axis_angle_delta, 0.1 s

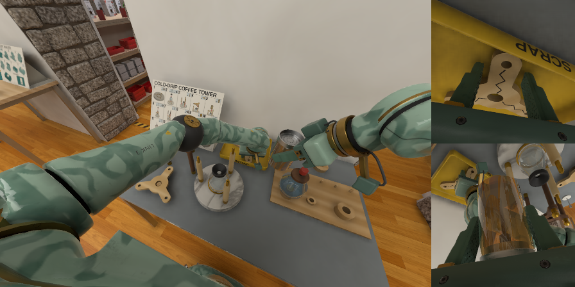R 443 -47 1067, 30 49 -82, -85 52 0, 56. L 636 46 783, 36 9 -93, -24 97 0, 50. Base. Head 22 46. Camera 151 30 1349, 64 26 -72, 37 -93 0

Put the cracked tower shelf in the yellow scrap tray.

right position: 0.0 0.0 0.1; rotation: 0.76 -0.53 -0.37 0.1; gripper: 4.4
left position: 0.0 0.0 1.1
